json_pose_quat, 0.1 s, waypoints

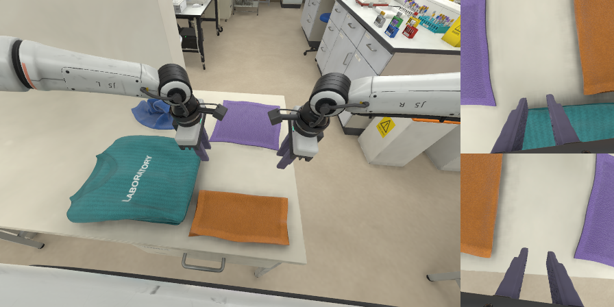R 489 -117 920, 15 11 -98, 99 -2 15, 33. L 495 121 919, 16 -11 -98, -99 -1 -16, 33. Base. Head 6 52. Camera 145 8 1365, 62 6 -78, 10 -100 0
{"right": {"position": [0.489, -0.117, 0.920], "rotation": [0.015, 0.708, 0.700, 0.093], "gripper": 0.033}, "left": {"position": [0.495, 0.121, 0.919], "rotation": [0.018, -0.703, 0.705, -0.093], "gripper": 0.033}, "base": [0.000, 0.000, 0.000], "head": [0.099, 0.901]}

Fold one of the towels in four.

{"right": {"position": [0.546, -0.118, 0.907], "rotation": [0.010, 0.710, 0.698, 0.090]}, "left": {"position": [0.557, 0.121, 0.907], "rotation": [0.008, -0.704, 0.705, -0.084]}, "head": [0.108, 0.902]}
